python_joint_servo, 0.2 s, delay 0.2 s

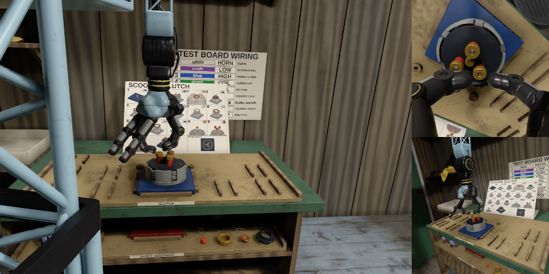R joints 4 59 -1 124 -22 -4 -123, 523 -44 117, 0 0 -100, -76 65 0, 20, tips 0 -23 158, 30 123 159, 0 20 160, -30 125 157. Torso joints 798. Camera -281 -303 405, 95 15 -28, 16 -99 4
arm.servo_j([0.072, 1.033, -0.025, 2.173, -0.381, -0.070, -2.141])
arm.gripper.move(0.020)
arm.move_thumb(0.000, -0.023, 0.158)
arm.move_index(0.030, 0.123, 0.159)
arm.move_middle(0.000, 0.020, 0.160)
arm.move_ring(-0.030, 0.125, 0.157)
torso.move(0.798)

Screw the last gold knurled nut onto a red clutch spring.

arm.servo_j([0.024, 1.041, -0.076, 2.168, -0.803, -0.092, -2.603])
arm.gripper.move(0.021)
arm.move_thumb(0.000, -0.024, 0.159)
arm.move_index(0.030, 0.125, 0.156)
arm.move_middle(0.000, 0.021, 0.160)
torso.move(0.800)
